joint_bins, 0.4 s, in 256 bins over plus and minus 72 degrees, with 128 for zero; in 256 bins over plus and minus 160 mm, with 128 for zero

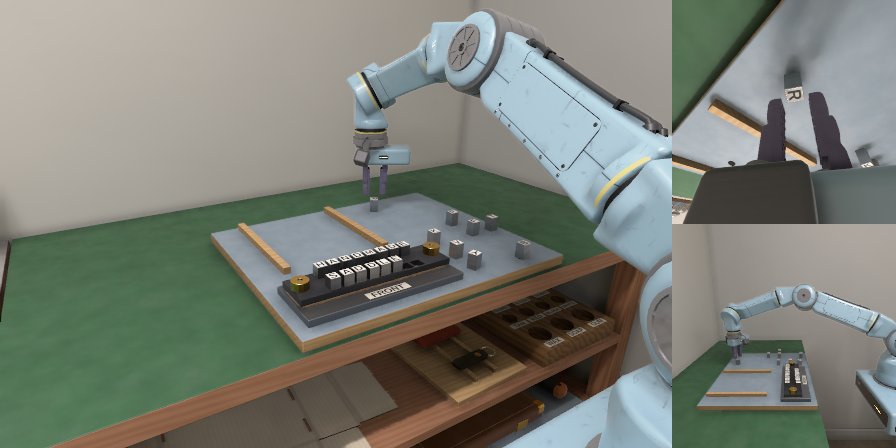R joints 18 63 19 48 -42 84 3, 740 -130 68, 0 0 -100, -51 -86 0, 21. Torso joints 525. Camera -37 391 363, 81 -46 -37, -50 -87 0

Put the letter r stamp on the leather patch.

128 128 128 130 129 125 131 74 128
